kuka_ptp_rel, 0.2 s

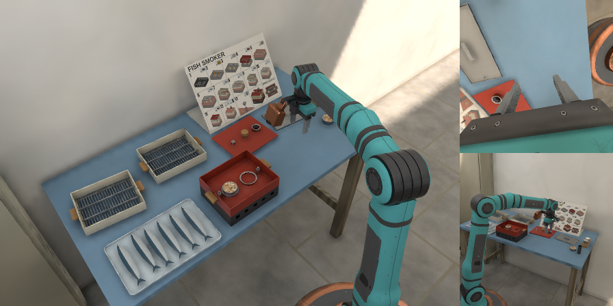R joints 8 7 96 1 77 -106, 718 -91 924, 0 2 -100, -99 -14 -1, 66. Base. Camera -237 556 1933, 65 -24 -72, -38 -92 -3

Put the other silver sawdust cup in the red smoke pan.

PTP_REL {A1 3.14, A2 2.59, A3 -2.30, A4 0.02, A5 -0.27, A6 -3.15}
